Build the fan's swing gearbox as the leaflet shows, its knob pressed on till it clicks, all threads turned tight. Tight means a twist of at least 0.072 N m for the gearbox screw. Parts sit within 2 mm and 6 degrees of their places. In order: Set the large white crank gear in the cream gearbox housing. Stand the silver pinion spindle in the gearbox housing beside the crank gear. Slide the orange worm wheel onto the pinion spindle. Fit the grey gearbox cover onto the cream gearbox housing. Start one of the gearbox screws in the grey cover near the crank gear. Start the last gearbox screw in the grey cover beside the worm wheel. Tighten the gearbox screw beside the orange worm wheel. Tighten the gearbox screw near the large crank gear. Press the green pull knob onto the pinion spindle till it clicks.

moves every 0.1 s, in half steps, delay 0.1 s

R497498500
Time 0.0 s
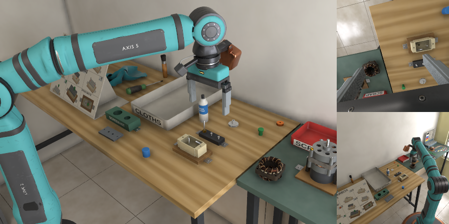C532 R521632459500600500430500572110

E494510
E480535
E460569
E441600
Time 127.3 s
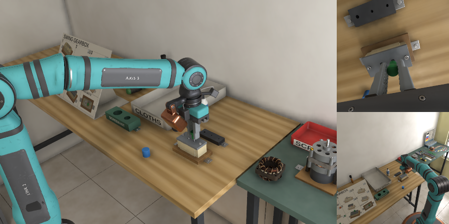C532 R509677487500600500562501422021

hold
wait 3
R497474500
R497446500
R498410499
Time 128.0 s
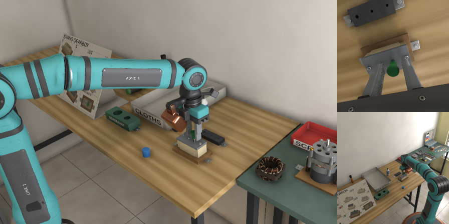C532 R510676487500600500562501422034

R498392499
R498396499
R498416499
R498448499
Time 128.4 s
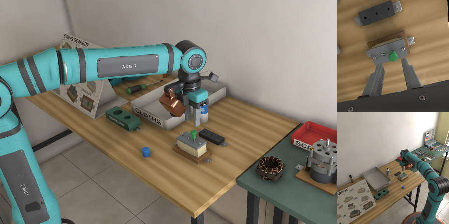C532 R510661487500600500562501422034

hold
hold
hold
hold
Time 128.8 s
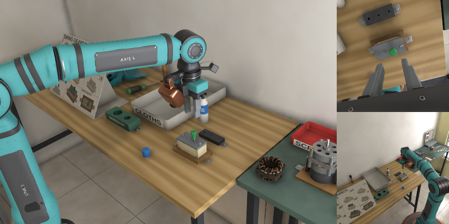C532 R510655487500600500562501422034

hold
hold
hold
hold
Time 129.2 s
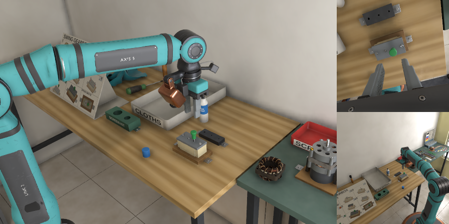C532 R510655487500600500562501422034

hold
hold
hold
hold
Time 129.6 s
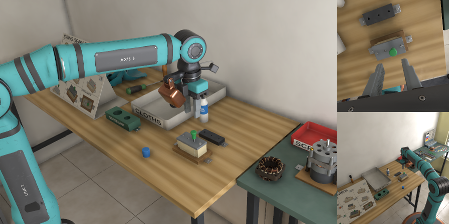C532 R510655487500600500562501422034

done
